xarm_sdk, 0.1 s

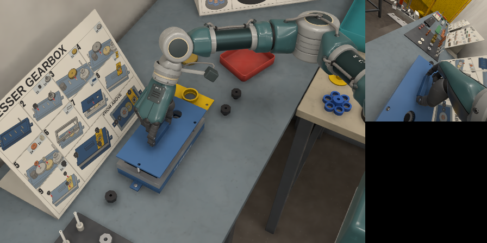R 563 -89 97, 1 1 -100, -1 100 1, 39, tips 15 9 125, 15 82 125, 6 44 64, -10 41 57, -22 41 52. Base. Camera 171 486 1043, 30 -53 -79, -87 -50 0
arm.set_servo_cartesian([562.6, -88.5, 97.1, 179.7, 0.3, -179.5])
arm.set_gripper_position(350)
arm.move_thumb(15.2, 8.5, 124.6)
arm.move_index(15.0, 82.5, 125.5)
arm.move_middle(6.2, 43.5, 63.9)
arm.move_ring(-9.7, 40.7, 57.0)
arm.move_little(-21.6, 40.5, 51.5)
base.move(0.0, 0.0, 0.0)

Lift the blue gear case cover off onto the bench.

arm.set_servo_cartesian([531.4, -95.4, 111.5, 179.8, 0.3, -179.5])
arm.set_gripper_position(215)
arm.move_thumb(16.9, 33.6, 121.5)
arm.move_index(17.1, 59.1, 121.7)
arm.move_middle(6.2, 44.5, 63.0)
arm.move_ring(-9.7, 41.7, 56.0)
arm.move_little(-21.5, 41.5, 50.5)
